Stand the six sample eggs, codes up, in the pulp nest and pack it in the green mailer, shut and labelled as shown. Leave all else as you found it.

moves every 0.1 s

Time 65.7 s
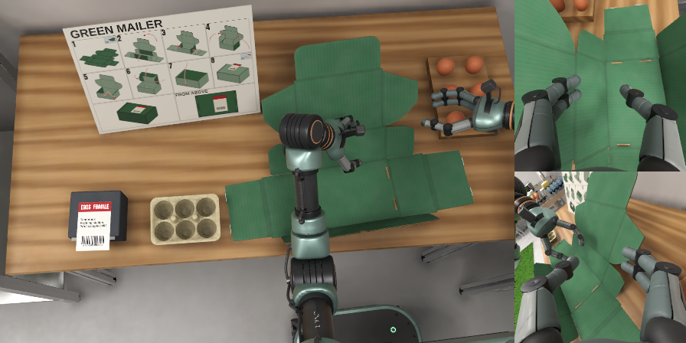C573 R599784367416548526545534583061t500460645i512539646m488539646e657798284 L558804354559579513508511401057t500538646i512464647m488464647e530795275

L499497494 B455510518
B447512521
B446513521
B453511518
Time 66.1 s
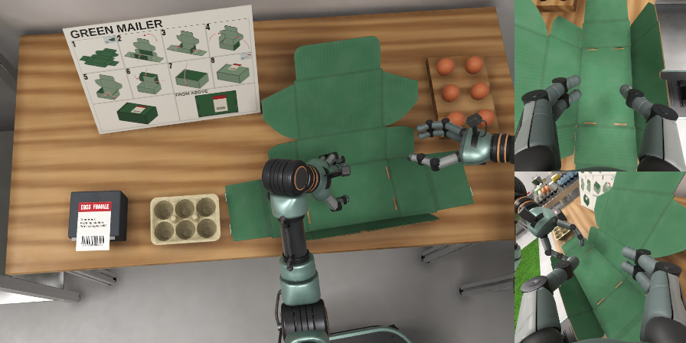C573 R589783345415548522541533585061t500460645i512539646m488539646e651798267 L548803329559579517513512402057t500538646i512464647m488464647e525795251

B466508514
B483503507
hold
hold
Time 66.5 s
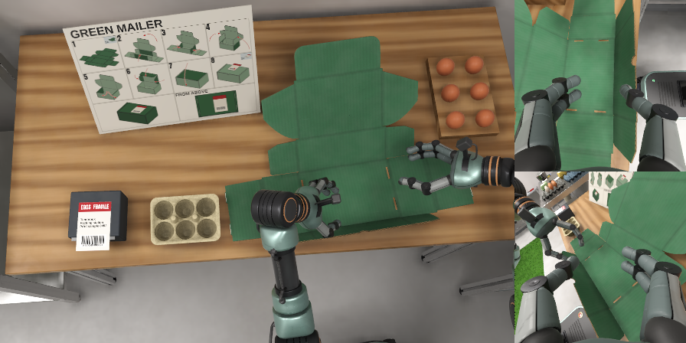C573 R584783336414548520539533586061t500460645i512539646m488539646e648798259 L544803319558579519516512402057t500538646i512464647m488464647e523795240

hold
hold
hold
hold
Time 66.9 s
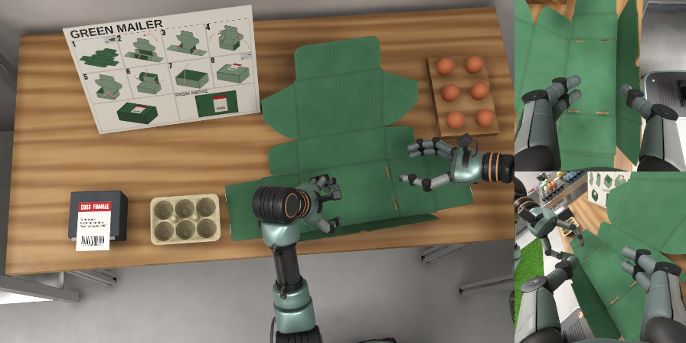C573 R584783337414548520538533586061t500460645i512539646m488539646e649798259 L544803320558579519516512402057t500538646i512464647m488464647e523795240

hold
hold
hold
hold
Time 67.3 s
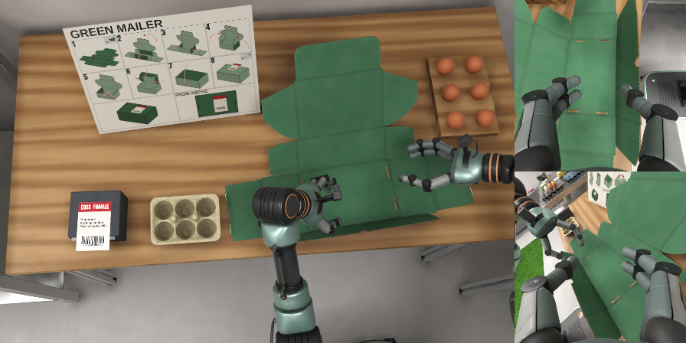C573 R584784337414548520538533586061t500460645i512539646m488539646e648798259 L544803320558579519516511402057t500538646i512464647m488464647e523795240

R500500498 L500500498
R500506498e499506501 L500506498e499506501
R500513499e499514501 L500513499e499514501
R500518500e499519502 L500519499e499519502
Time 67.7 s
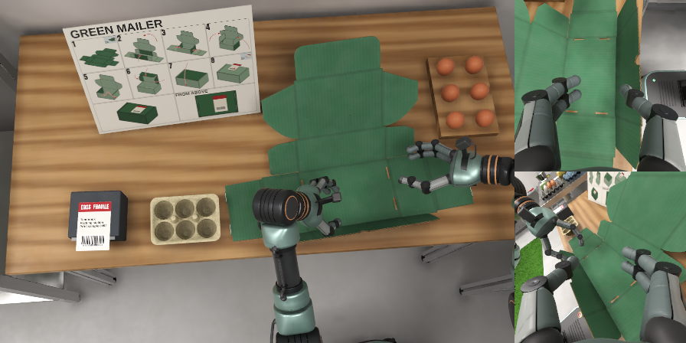C573 R584787337414548520538533586061t500460645i512539646m488539646e649801259 L544806319558579519516512402057t500538646i512464647m488464647e523798240

R500515500e499517502 L500516500e499516502
R500509499e499510501 L500509499e499510501
hold
hold
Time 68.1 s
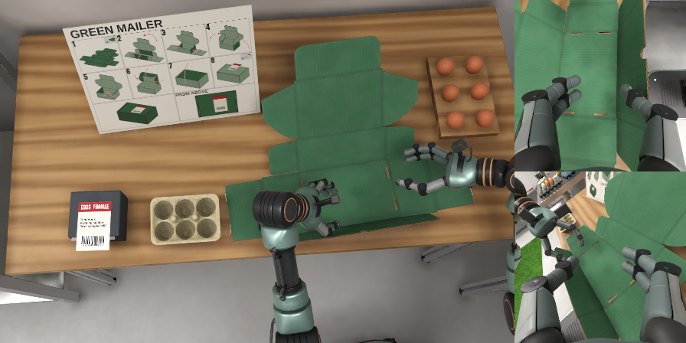C573 R584791337414548520538533586061t500460645i512539646m488539646e649806259 L544811320558579519516511402057t500538646i512464647m488464647e523803240

hold
hold
R518508488507491496500t500502500i500498500m500498500 L513509512
R536517476514482492500t500505500i500495500m500495500 L525519525
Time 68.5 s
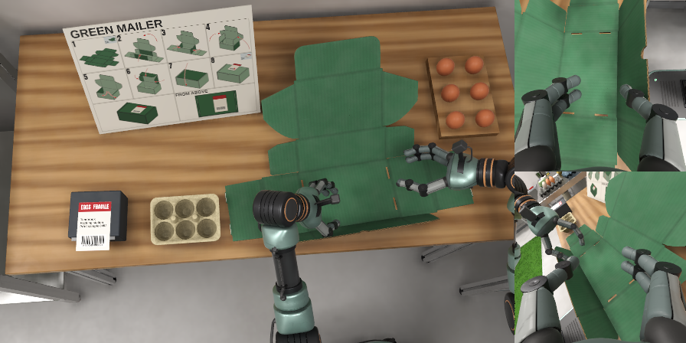C573 R586792335415549518535530589061t500460645i512539646m488539646e651806259 L546812321558579519516512402057t500538646i512464647m488464647e524802241

R547524470517476491500 L534524532
R546526471517475493500t500505500i500495500m500495500 L532522530
R541530472517475495500t500505500i500495500m500495500 L519513519
R535535474517475496500i500497500m500497500 L506504507
